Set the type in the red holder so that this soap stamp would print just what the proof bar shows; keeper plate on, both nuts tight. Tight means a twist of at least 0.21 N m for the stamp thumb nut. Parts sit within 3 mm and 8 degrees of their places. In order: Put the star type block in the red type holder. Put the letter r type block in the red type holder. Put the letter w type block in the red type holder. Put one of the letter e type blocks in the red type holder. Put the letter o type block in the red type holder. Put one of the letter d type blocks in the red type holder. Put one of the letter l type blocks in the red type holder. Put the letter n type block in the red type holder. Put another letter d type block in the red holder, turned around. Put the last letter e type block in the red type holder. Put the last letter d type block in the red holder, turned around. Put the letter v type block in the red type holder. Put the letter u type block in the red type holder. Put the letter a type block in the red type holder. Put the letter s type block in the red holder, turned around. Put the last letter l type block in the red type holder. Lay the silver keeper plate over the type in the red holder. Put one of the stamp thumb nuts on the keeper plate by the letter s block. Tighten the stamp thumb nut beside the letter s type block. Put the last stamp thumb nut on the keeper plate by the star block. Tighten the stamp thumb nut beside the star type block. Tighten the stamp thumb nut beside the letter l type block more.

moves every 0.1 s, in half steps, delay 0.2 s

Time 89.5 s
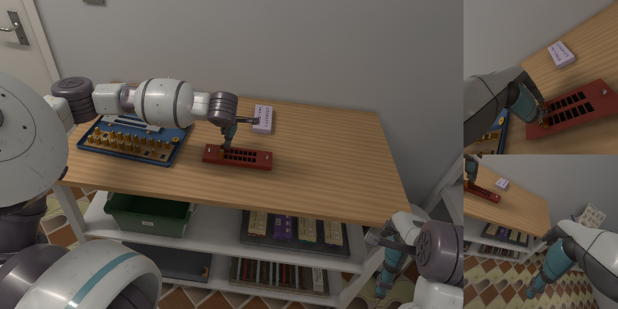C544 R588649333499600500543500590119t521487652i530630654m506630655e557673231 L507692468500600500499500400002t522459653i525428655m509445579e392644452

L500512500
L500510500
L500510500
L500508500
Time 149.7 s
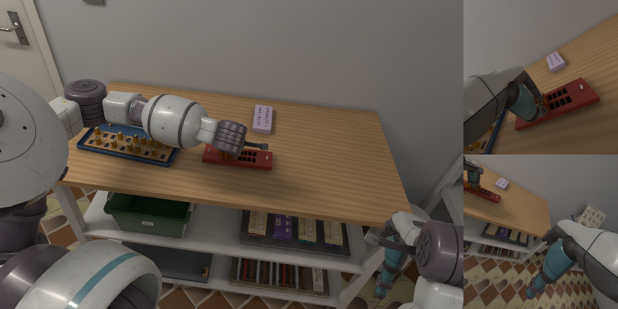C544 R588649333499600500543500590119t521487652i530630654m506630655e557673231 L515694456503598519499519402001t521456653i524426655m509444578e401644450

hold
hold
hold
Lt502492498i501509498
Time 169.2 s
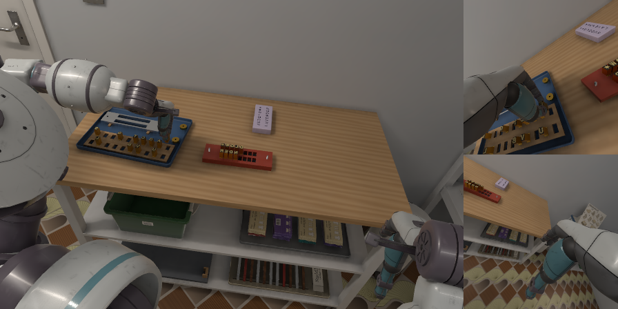C544 R588649333499600500543500590119t521487652i530630654m506630655e557673231 L453686469500600500488500401000t521457653i524426654m509446583e334625451

L602490481506496500500e608490517
L605498478508496499500e613496513
L603500479508494499500e617498507
L603502479508494497500e615500502
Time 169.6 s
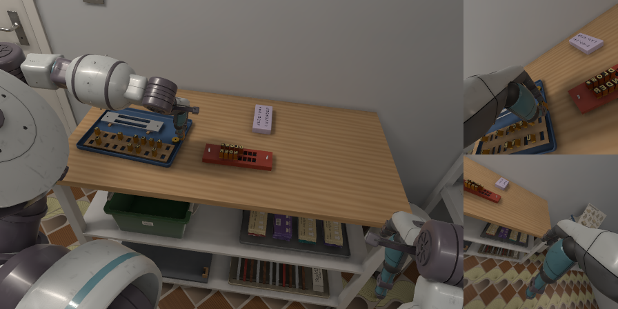C544 R588649333499600500543500590119t521487652i530630654m506630655e557673231 L470681466500600503490503401001t521456653i524426654m509445580e352622455

L603500479508496497500e613500496
L603500479508496497500e611500490
L603498479508496499500e607496485
L599502480506496500500e608500481
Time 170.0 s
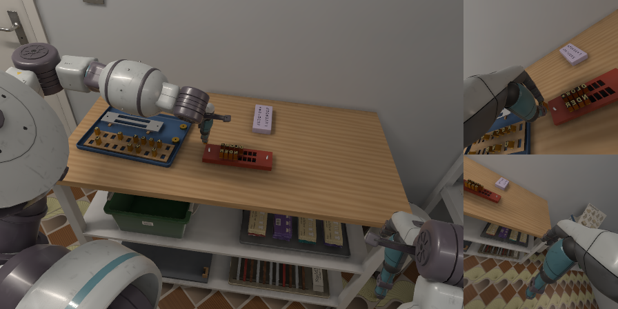C544 R588649333499600500543500590119t521487652i530630654m506630655e557673232 L491681462501600508494508401001t521457653i524426654m509445580e375621455

L591508481506496498500e595506479
L573512485e578512481
L557514488e558510484
L532520493502500499500e533512491
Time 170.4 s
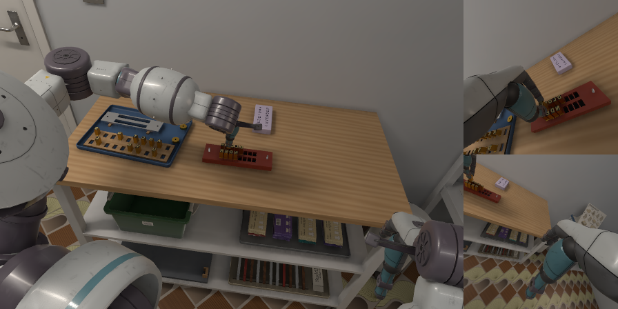C544 R588649333499600500543500590119t521487652i530630654m506630655e557673231 L511682458501599512497512401001t521457653i524426654m509445580e397622451

L515516499
L502510499
hold
L500500500
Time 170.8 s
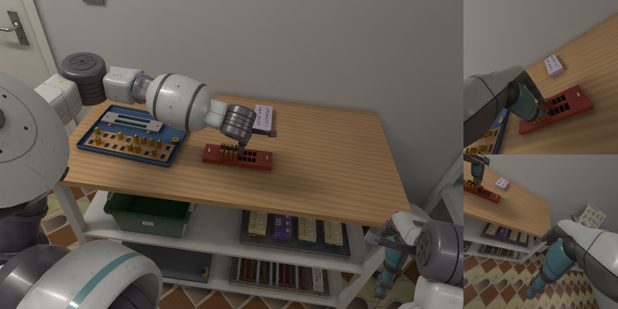C544 R588649333499600500543500590119t521487652i530630654m506630655e557673232 L519685456501599513498513401001t521457653i524426654m509445580e405624449

hold
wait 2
L498502501
L498506501502498499500
L498510501t503483495m500499499
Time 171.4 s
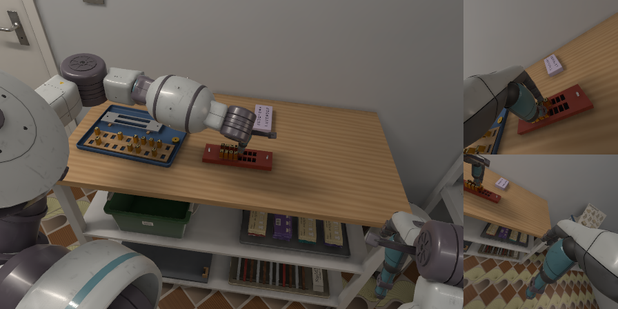C544 R588649333499600500543500590119t521487652i530630654m506630655e557673231 L519686456501599514498514401001t521457653i524426654m509445580e405624449

L499510498500498500500
L500510500
L500510500
L500510500
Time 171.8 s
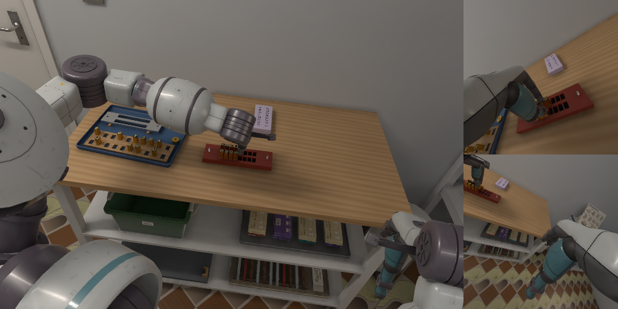C544 R588649333499600500543500590119t521487652i530630654m506630655e557673231 L519688456502599514499514401001t521456653i524426654m509444579e405625449

L500510500
L500510500
L500510500
L500510500
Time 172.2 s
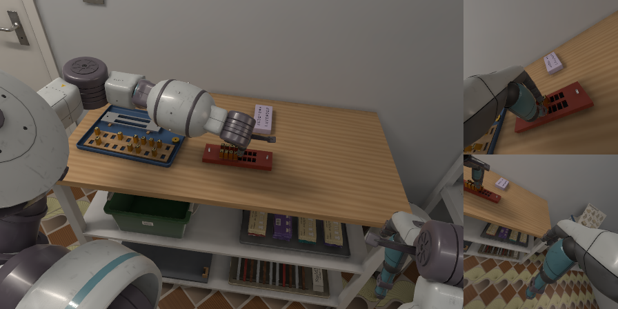C544 R588649333499600500543500590119t521487652i530630654m506630655e557673231 L519690456501599514499514401001t522456653i524426654m509444579e406627449

L500510500
L500510500
L500510500e502498499
L500510500
